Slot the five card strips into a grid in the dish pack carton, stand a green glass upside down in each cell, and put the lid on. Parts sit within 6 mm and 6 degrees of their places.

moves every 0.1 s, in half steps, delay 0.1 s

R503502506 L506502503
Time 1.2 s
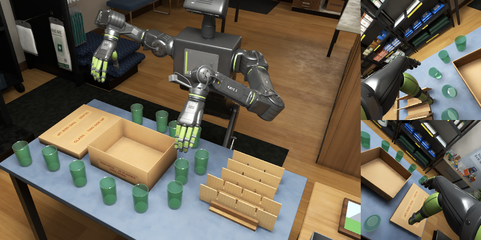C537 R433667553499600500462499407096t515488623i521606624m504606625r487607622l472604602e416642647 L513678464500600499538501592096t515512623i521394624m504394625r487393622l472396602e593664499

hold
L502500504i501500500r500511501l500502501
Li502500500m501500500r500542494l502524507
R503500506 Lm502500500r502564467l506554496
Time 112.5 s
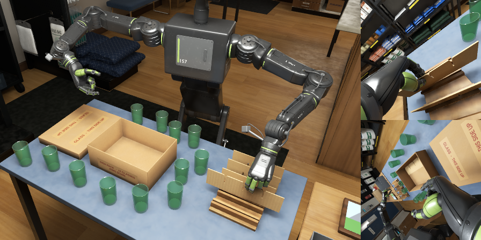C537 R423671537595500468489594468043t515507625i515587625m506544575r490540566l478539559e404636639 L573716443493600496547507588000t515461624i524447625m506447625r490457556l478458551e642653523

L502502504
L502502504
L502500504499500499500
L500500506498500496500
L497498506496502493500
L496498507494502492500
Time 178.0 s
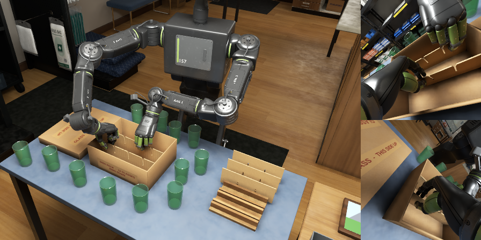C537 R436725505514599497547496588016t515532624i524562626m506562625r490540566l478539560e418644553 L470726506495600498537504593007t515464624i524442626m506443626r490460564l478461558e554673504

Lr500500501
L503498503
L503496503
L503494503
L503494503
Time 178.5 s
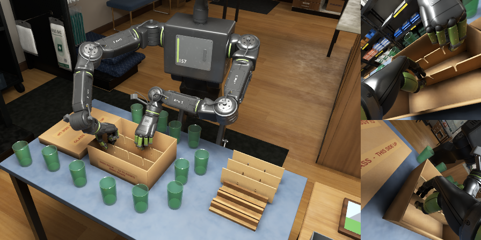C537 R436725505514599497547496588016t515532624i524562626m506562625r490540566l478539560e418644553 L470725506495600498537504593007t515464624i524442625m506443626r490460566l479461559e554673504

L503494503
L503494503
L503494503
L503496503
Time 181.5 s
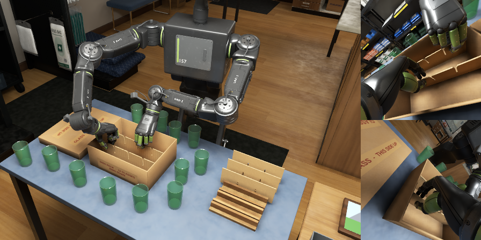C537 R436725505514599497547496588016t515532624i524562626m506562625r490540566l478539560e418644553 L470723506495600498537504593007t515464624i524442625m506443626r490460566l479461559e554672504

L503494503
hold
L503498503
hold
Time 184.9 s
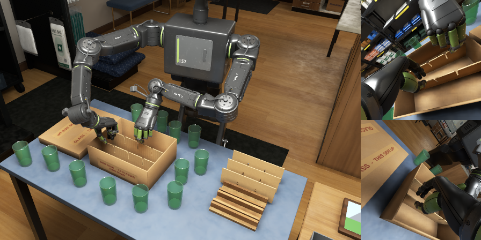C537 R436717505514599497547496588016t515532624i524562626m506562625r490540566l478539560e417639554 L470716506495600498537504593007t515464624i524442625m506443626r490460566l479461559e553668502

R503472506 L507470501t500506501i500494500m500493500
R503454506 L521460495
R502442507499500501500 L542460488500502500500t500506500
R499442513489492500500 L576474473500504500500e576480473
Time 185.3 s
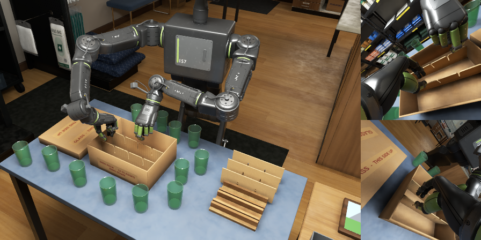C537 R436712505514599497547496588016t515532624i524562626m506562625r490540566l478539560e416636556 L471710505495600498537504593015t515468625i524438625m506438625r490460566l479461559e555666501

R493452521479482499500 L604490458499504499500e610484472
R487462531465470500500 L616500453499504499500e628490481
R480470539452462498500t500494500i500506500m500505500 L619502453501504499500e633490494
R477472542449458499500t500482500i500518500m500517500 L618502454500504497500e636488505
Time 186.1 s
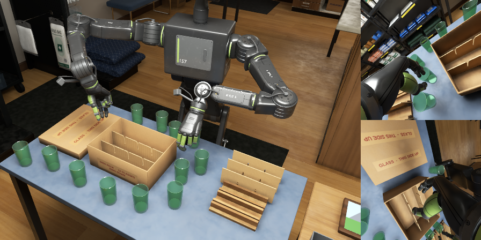C537 R428693517530581449502552585061t515509624i524585626m506585626r490540566l478539560e398629598 L520707484496600497543504590020t515471624i524436625m506436626r490460566l479461559e615656502

R476476540449458499500 L619502450500504500500e605472558
R474476539449458499500 L619502450499504499500e589472560
R474476539449458499500 L620502452499502499500
R474476536449458499500 L619504450500504497500
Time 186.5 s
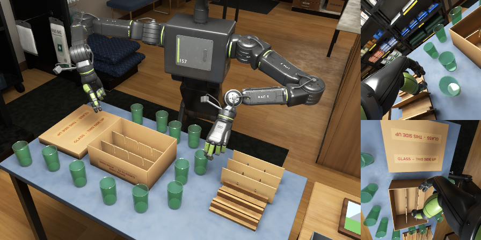C537 R423687524549557435479581555064t515507624i524586626m506586625r490540566l478539560e399639624 L545707473497600497546504589020t515471624i524436625m506436626r490460566l479461559e638650518

R475478535449458499500 L618508452
R474478533449458499500 L606522458500504500500
R474478533448458500500 L590536464
R474478533448458500500 L559532476499502499500
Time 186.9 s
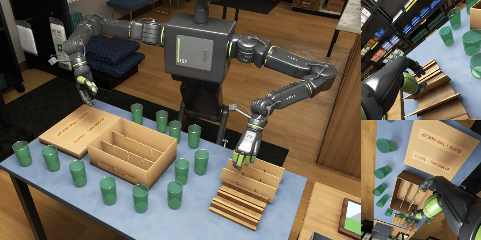C537 R418681530568534435470594518064t515507624i524586626m506586625r490540566l478539560e403644638 L567709463497600497548504587020t515471624i524436625m506436626r490460566l479461559e647646528

R475476532448456500500 L528518491
R475476532448456500500 L510508498
R477478530449458499500e486502471
R482480525459466500500
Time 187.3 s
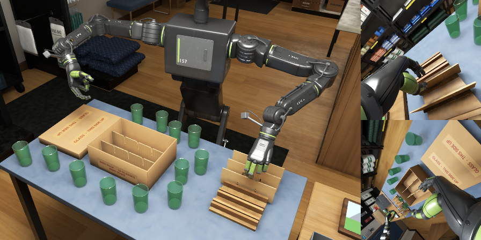C537 R413674538589508455475590465064t515507624i524586626m506586625r490540566l478539560e407649644 L575713459498600496549504587020t515471624i524436625m506436626r490460566l479461559e649646531

R489484517469478501500
R497492511483488500500
hold
hold
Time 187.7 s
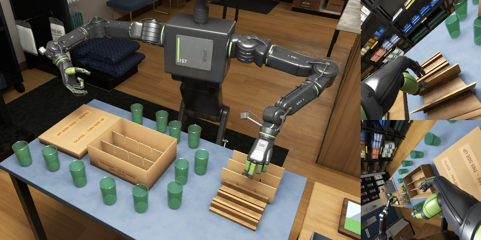C537 R410671541595500468481582446064t515507624i524586626m506586625r490540566l478539560e407650643 L575713459498600496549504587020t515471624i524436625m506436626r490460566l479461559e649646531

hold
L502514504499500501500
L499526504t500496500i500505500m500506500
L499540504499500501500
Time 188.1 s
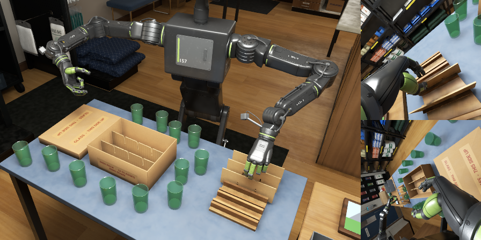C537 R410671541595501468481582446064t515507624i524586626m506586625r490540566l478539560e407650643 L575715459498600496549505587020t515471624i524436626m506436626r490460566l479461559e649646531

L500546503t500496501i500506500m500506500
L503540503t500496501i500506500m500506500
L502528504t500496500i500506500m500506500
L502514504t500494500i500506500m500506500
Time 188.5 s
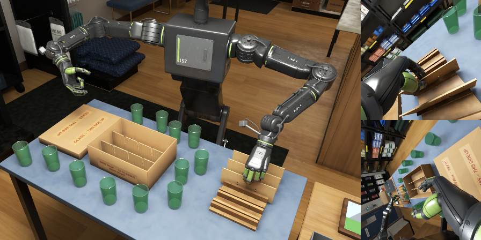C537 R410671541595501468481582446064t515507624i524586626m506586625r490540566l478539560e407650643 L575723459497600496549505587007t515466625i524444626m506444626r490460566l479461559e647648530

L502506504t500493499i500505499
hold
Lt500495498i499503499m500503498
L501500501t501491496i498505498m499506496r500500498l500500498
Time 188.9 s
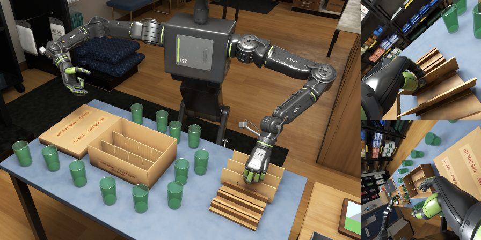C537 R410671541595501468481582446064t515507624i524586626m506586625r490540566l478539560e407650643 L575724459497600495549505587000t515462625i524447626m507448626r490460566l479461559e647649530

L501494501t502487495i498507497m499507496r500500497l501500497
L500472503
L502448504i499506498r500500497l501499497
L502420504r500500497
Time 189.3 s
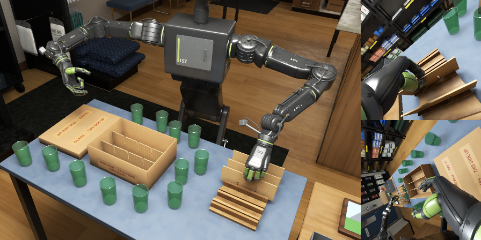C537 R410671541595501468481582446064t515507624i524586626m506586625r490540566l478539560e407650643 L575718459497600495549506587000t515462624i524448625m506449625r490460563l479461556e648647531

L499400504l500499498
L492394506500502500500r500500497l500500498
L479404510500508500500
L443438523500520500500r500499497l500499498e470498450
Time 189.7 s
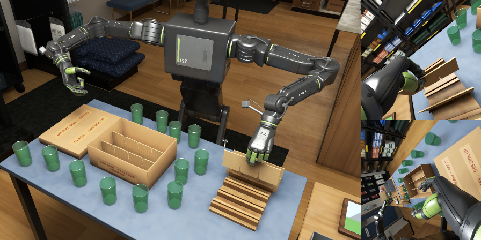C537 R410671541595501468481582446064t515507624i524586626m506586625r490540566l478539560e407650643 L573698460497600495550506586000t515462624i524449625m506449625r490460559l479460554e650644533

L408476536500530500500e454502429
L389496541500536500500
L384504544501540501500r500499499l500499499
L382506546501540501500
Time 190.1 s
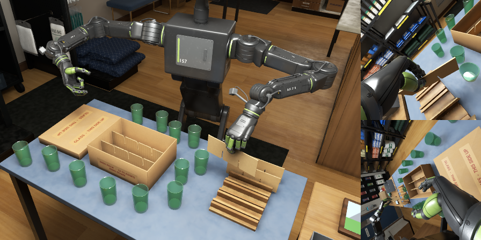C537 R410671541595501468481582446064t515507624i524586626m506586625r490540566l478539560e407650643 L549692468496600496572505569000t515462624i524449625m506449625r490459557l478459552e641644521

L381506547500538500500
L381504547500538500500r499499499e404510418
L382504546500540500500
L382504546500540500500
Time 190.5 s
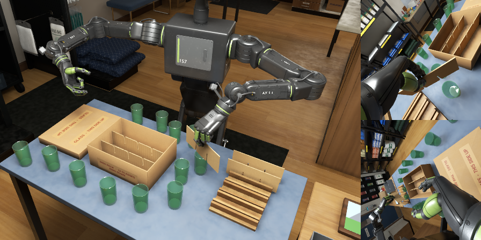C537 R410671541595501468481582446064t515507624i524586626m506586625r490540566l478539560e407650643 L523693478496600498589505545000t515462624i524449625m506449625r490458556l478458551e624646505

L384504547501540501500
L384506547501538501500
L384506547499538501500e373510460
L384504547499540501500e372506469
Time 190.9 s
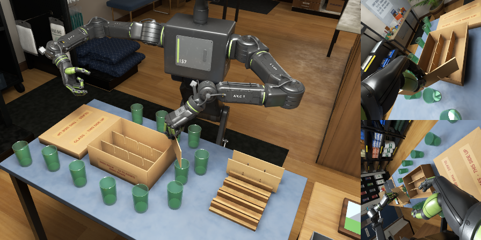C537 R410671541595501468481582446064t515507624i524586626m506586625r490540566l478539560e407650643 L500694487496600499598504520000t515462624i524449625m506449625r489457556l478458551e607647497

L384502547499540501500
L384504547501538501500
L389504547501536501500
L411504539500530500500
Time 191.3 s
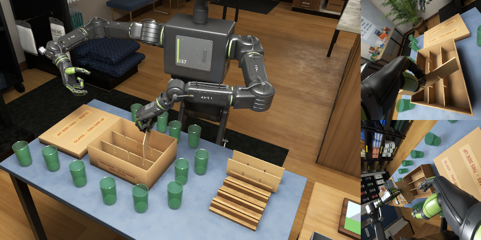C537 R410671541595501468481582446064t515507624i524586626m506586625r490540566l478539560e407651644 L470695497496600501599504487000t515462624i524449625m506449625r489457556l478458551e573649493

L439502530499522501500
L474500516500512503500
L497500506
hold
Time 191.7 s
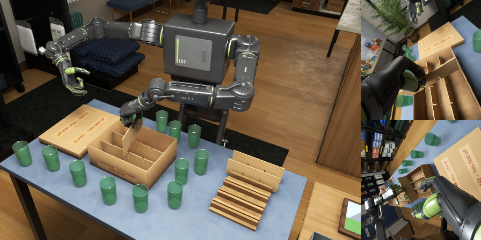C537 R410671541595501468481582446064t515507624i524586626m506586625r490540566l478539560e407651644 L461695501496600502597504476000t515462624i524449625m506449625r489457556l478458551e564650495

hold
L500506503
L496510504499498499500
L494518506
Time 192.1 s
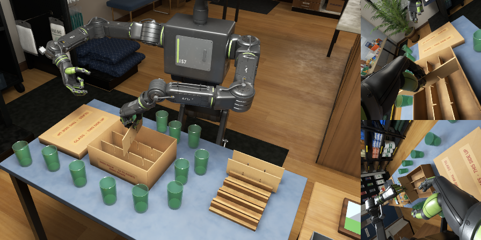C537 R410671541595501468481582446064t515507624i524586626m506586625r490540566l478539560e407651644 L461696501496600502597504477000t515462624i524449625m506449625r489457556l478458551e563651495

L496524507
L500528506500502500500
L503526503499508501500e480520509
L503520503499518501500
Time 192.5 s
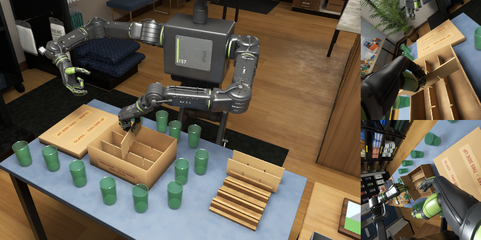C537 R410671541595501468481582446064t515507624i524586626m506586625r490540566l478539560e407650644 L460701501496600501596504474000t515462624i524449625m506449625r489457556l478458551e562654496

L504516504500526500500
L506516506500528500500
L503516506500526500500
L504520504500518500500
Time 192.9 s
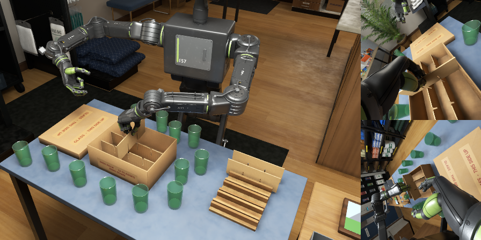C537 R410671541595501468481582446064t515507624i524586626m506586625r490540566l478539560e407650644 L460704501496600502590504457000t515462624i524449625m506449625r489457556l478458551e559656497

L504524504500510500500
L504528504
L504534504
L504538501t501487495m500505497
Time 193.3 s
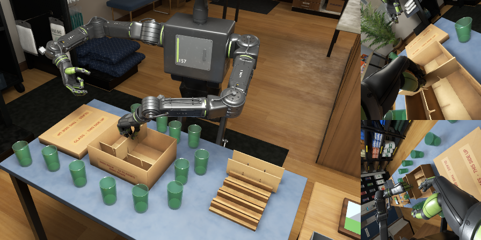C537 R410671541595501468481582446064t515507624i524586626m506586625r490540566l478539560e407650644 L459710502497600503587504451000t515462624i524449625m506449625r489457556l478458551e557660498

L504540501
L504540504
L504540504
L504538504e475518515
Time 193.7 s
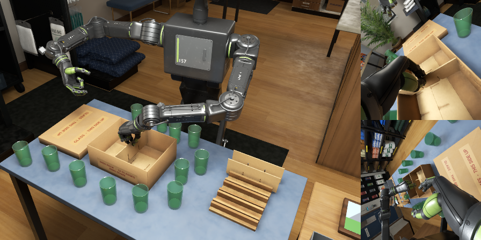C537 R410671541595501468481582446064t515507624i524586626m506586625r490540566l478539560e407650644 L459720501497600503587504451000t515462624i524449625m507448625r489457556l478458551e557666500

L504534504
L504524504
L504516504t501491497i498505498m499504498
L504508501t500497499i499502499m500501499
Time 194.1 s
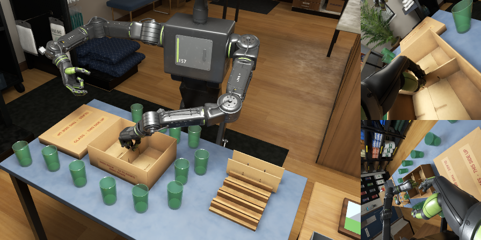C537 R410671541595501468481582446064t515507624i524586626m506586625r490540566l478539560e407650644 L459725502496600503587504451000t515462624i524449625m507448625r489457556l478458551e556668501

L507508501t500501500i500499500m500499500
Lt500503500i501497500m500497500
Lt500505500i500495500m500495500
Lt500508500i500488500m500490500r500501502l501502502
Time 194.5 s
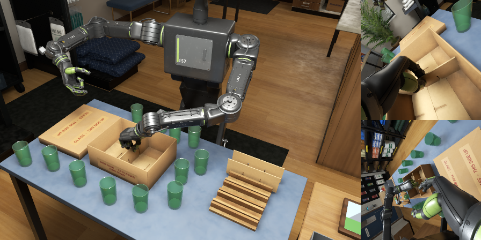C537 R410671541595501468481582446064t515507624i524586626m506586625r490540566l478539560e407650643 L460727501497600503587504452004t515465624i524446625m507445625r489457556l478458551e556669502

Lt500505500i500491500m500492500r500502506l500501502
L504498504t500502500i500495500r500500505l501502506
Lm499499500r500501503l500501504
Lr500500502
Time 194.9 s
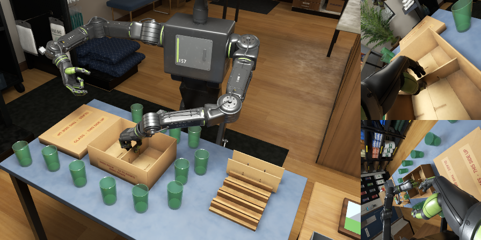C537 R410671541595501468481582446064t515507624i524586626m506586625r490540566l478539560e407650644 L459727502497600503587504452017t515469624i524437625m507437625r490459562l478460556e556669502

Lr500500502l500500502
Lr500500502
Lr500500502
Lt500496500i500505500m500504500r500501503l501500502
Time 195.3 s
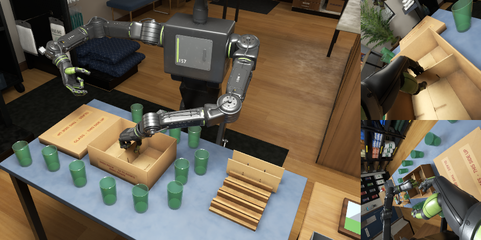C537 R410671541595501468481582446064t515507624i524586626m506586625r490540566l478539560e407650644 L459727501497600503587504452017t515469624i524438625m506437625r490459564l478461558e556669502

hold
Li500505500m500504500
Lt500497500i500506500m500504500
Lt500497500i500505500m500504500
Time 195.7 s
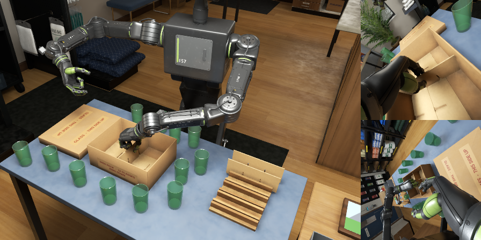C537 R410671541595501468481582446064t515507624i524586626m506586625r490540566l478539560e407650644 L459727502497600503587504452007t515465624i524443626m506442625r490460566l479461560e556669502

Lt500497500i500506499m500504500
Lt500497500m500504500
Lt500496500i500503500m500504500
Lt500498499i499501499m500500499
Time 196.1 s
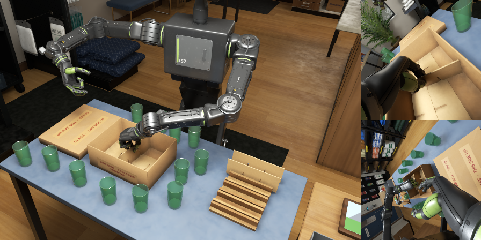C537 R410671541595501468481582446064t515507624i524586626m506586625r490540566l478539560e407650644 L459726501497600503587504452001t515463624i524448625m506446625r490460566l479461560e556669502

Lt501493497i498503498m500502498r500500498l500500498
Lt502488496i498505498m500504497r500500497
Ll501500497
Li499506498m499505498r500500497
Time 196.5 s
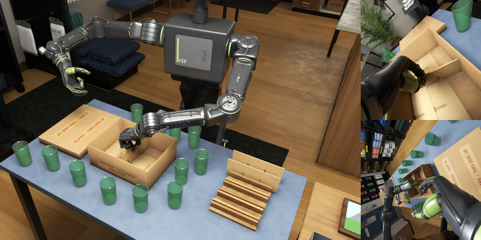C537 R410671541595501468481582446064t515507624i524586626m506586625r490540566l478539560e407650644 L459727501497600503587504452000t515461624i523448625m507446624r490460564l479461558e556669502

Li498507498m499506498r500500497l501499498
Li498507497l500500498
Lt501489496r500500497l500500498
hold
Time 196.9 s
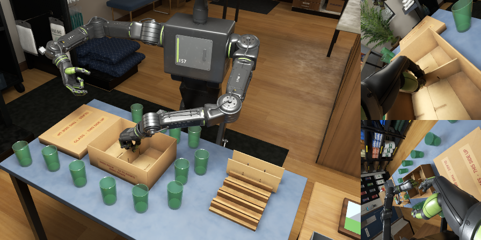C537 R410671541595501468481582446064t515507624i524586626m506586625r490540566l478539560e407650644 L459727501497600503587504452000t515462624i523449625m506447625r490460561l479460555e556669502

Li499506498r500499497l500499498
hold
L504496504
L504492504r500499498l500499498
L504488501500496500500
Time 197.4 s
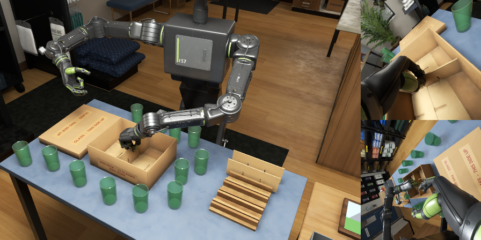C537 R410671541595501468481582446064t515507624i524586626m506586625r490540566l478539560e407650644 L459726502497600503587504452000t515461624i524449625m506447625r490459558l478459553e556668501

L504486501500490500500
L504484504499482501500r500499499
L504484504497476500500
L503482503499474499500
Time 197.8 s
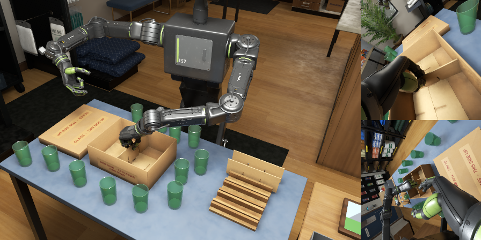C537 R410671541595501468481582446064t515507624i524586626m506586625r490540566l478539560e407650644 L459723502496600502592505460000t515461624i524449625m506447625r490458556l478458551e559666500

L503474503500476500500
L503458503500486500500
L504444504500494500500e487468493
L504436504e487464493
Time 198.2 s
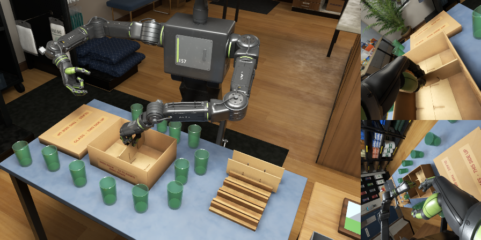C537 R410671541595501468481582446064t515507624i524586626m506586625r490540566l478539560e407650644 L459716501496600502596504474000t515461624i524449625m506447625r490458556l478458551e561660497

L503432503e486472498
L503430503
L504434504
L504448504
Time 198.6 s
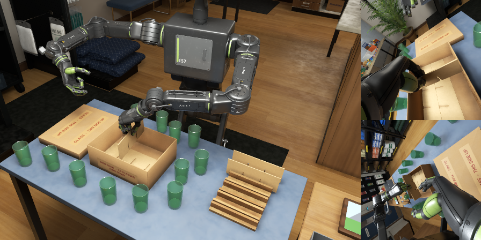C537 R410671541595501468481582446064t515507624i524586626m506586625r490540566l478539560e407650644 L459701501496600502596504474000t515461624i524449625m506447625r490458556l478458551e561652495

L503462503
L503480503
hold
hold
